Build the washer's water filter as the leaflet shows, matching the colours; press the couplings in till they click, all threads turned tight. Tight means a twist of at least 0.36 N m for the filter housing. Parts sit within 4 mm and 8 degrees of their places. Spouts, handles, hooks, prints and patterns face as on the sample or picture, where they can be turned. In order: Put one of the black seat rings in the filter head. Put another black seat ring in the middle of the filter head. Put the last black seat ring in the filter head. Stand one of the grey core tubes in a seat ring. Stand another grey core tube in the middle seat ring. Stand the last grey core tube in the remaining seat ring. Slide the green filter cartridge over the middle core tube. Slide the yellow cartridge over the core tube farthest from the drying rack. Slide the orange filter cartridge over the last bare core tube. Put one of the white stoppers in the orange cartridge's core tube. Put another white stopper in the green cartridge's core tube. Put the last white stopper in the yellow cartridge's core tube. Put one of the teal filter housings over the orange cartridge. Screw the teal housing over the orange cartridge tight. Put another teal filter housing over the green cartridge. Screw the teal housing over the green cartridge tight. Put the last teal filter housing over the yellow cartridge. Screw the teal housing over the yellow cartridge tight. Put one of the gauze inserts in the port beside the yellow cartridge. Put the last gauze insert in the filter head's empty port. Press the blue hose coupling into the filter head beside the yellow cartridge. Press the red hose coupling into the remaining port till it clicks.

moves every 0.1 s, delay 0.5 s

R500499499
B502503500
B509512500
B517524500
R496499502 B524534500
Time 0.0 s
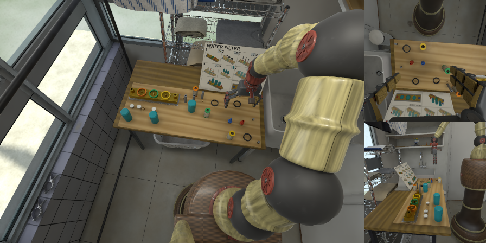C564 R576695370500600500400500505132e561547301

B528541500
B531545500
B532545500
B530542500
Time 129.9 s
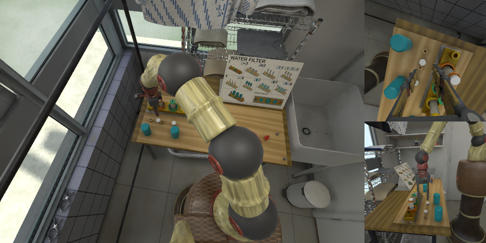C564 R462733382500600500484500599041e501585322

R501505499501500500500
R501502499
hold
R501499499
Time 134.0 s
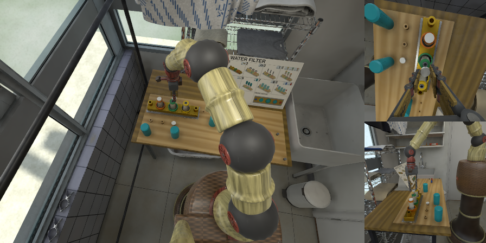C564 R489724402500600500496500600027e517582330

hold
R500499499
R498501499
R495502499
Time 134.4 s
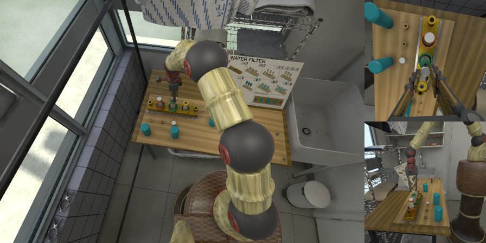C564 R489724402500600500496500600027e517583330

R493502499
R494501499
R497500498
R499500498
hold
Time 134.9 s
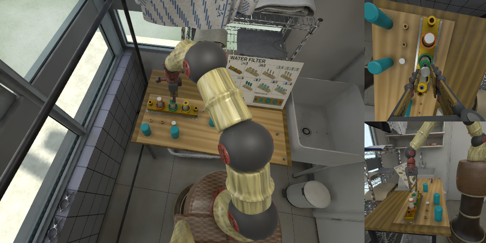C564 R488725403500600500496500600027e516584330

R501499499
R501499499
R501500499
R501501499
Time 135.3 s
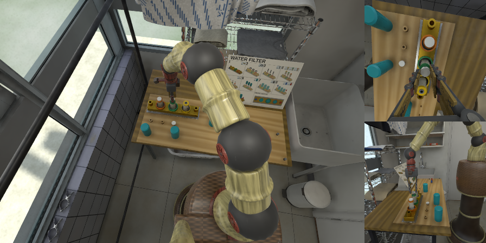C564 R486727402500600500496500600027e515585331

R501501499
R501501499
hold
hold
R501501498
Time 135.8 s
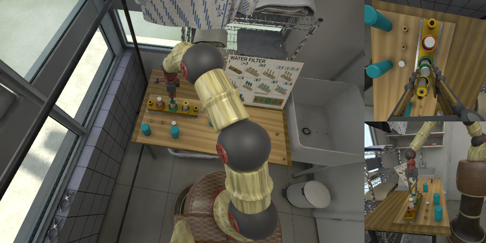C564 R486727402500600500496500600027e515586331

R501502498
R501504498
R501506498
R502508497
